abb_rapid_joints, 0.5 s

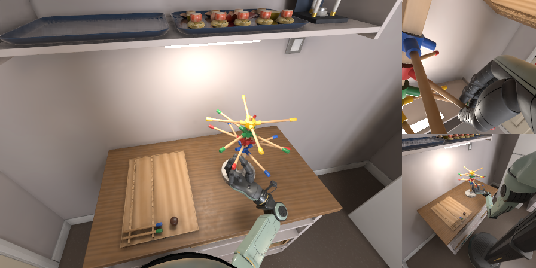R joints 53 11 77 122 -99 107, 512 -240 278, 35 17 92, 50 80 -34, 5, tips 19 42 149, 30 66 150, 8 66 150, -14 51 67. Torso joints 696. Base. Head -11 43. Camera 111 -16 821, 72 -14 -68, -19 -98 0
MoveAbsJ [53.1,11.3,77.2,122.2,-98.9,107.4], vmax, fine, tool0;
g_MoveTo 5.1;
Set_thumb [19.3,41.9,148.7];
Set_index [30.4,66.0,149.8];
Set_middle [7.7,66.0,149.7];
Set_ring [-14.2,51.1,67.0];
Set_torso [695.6];
Set_base [0.0,0.0,0.0];
Set_head [-11.0,43.1];

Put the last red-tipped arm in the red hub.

MoveAbsJ [52.8,12.8,74.9,122.0,-99.1,106.5], vmax, fine, tool0;
g_MoveTo 0.0;
Set_thumb [20.3,54.6,145.1];
Set_index [29.5,61.0,148.0];
Set_middle [7.4,60.8,147.3];
Set_ring [-14.2,51.1,66.9];
Set_base [0.1,0.0,0.0];
